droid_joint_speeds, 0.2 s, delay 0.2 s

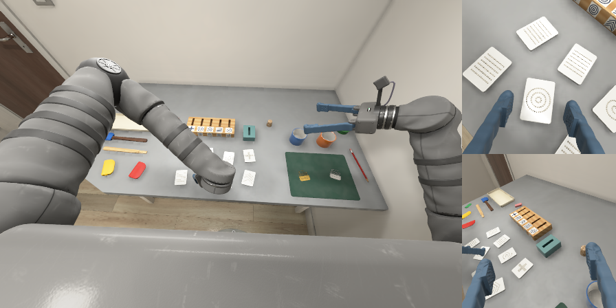R joints 6 49 9 118 -109 84 -57, 496 -264 260, 44 76 -47, 84 -54 -7, 124. L joints 90 12 -129 129 -164 111 126, 377 122 48, 43 31 -85, 59 -81 0, 70. Camera 89 3 653, 54 2 -84, 4 -100 0

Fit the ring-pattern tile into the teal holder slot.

[0.00, 0.00, 0.00, 0.00, 0.00, 0.00, 0.00, 0.00, -0.07, -0.03, -0.08, -0.10, 0.01, -0.12, 0.06, 0.43]
